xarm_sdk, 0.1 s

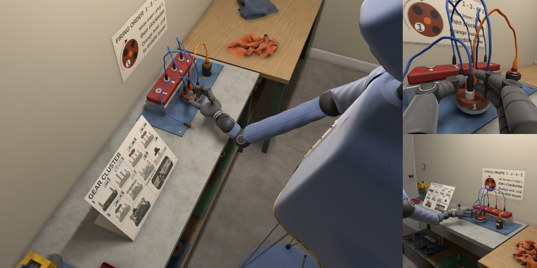R 897 -214 884, 99 -13 2, -13 -99 -4, 17, tips 0 -20 176, 15 19 177, -15 20 177. Base. Camera 2 592 2148, 43 -41 -80, -69 -72 -1
arm.set_servo_cartesian([896.8, -214.4, 884.2, -57.6, -87.5, -129.7])
arm.set_gripper_position(95)
arm.move_thumb(0.0, -20.1, 175.9)
arm.move_index(15.2, 18.7, 177.4)
arm.move_middle(-15.2, 20.3, 177.4)
base.move(0.0, 0.0, 0.0)

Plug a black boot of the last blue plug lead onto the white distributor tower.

arm.set_servo_cartesian([897.1, -214.3, 884.1, -57.2, -87.5, -130.2])
arm.set_gripper_position(150)
arm.move_thumb(0.0, -24.6, 176.7)
arm.move_index(15.2, 22.6, 177.8)
arm.move_middle(-15.2, 22.8, 178.0)
base.move(-0.1, 0.0, 0.0)
